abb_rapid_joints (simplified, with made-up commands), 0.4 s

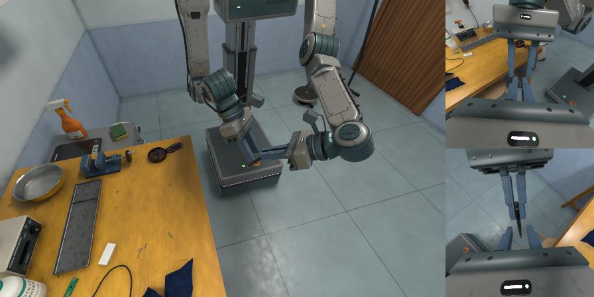R joints 17 4 108 23 -96 -43, 611 -193 170, 45 33 -83, 74 -66 14, 30. L joints 54 -21 31 44 -103 -112, 635 -163 182, -49 -69 -53, -75 65 -15, 8. Torso joints 789. Camera 967 -362 625, -65 15 -75, 26 97 -3
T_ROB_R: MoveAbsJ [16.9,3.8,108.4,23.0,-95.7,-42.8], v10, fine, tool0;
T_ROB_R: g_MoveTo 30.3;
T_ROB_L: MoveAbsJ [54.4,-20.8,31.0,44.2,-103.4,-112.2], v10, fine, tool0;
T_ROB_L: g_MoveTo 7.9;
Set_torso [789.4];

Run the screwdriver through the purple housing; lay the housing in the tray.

T_ROB_R: MoveAbsJ [12.2,7.6,117.4,19.8,-97.4,-26.0], v150, fine, tool0;
T_ROB_R: g_MoveTo 62.3;
T_ROB_L: MoveAbsJ [54.5,-20.7,30.8,44.2,-103.4,-112.3], v10, fine, tool0;
T_ROB_L: g_MoveTo 5.1;
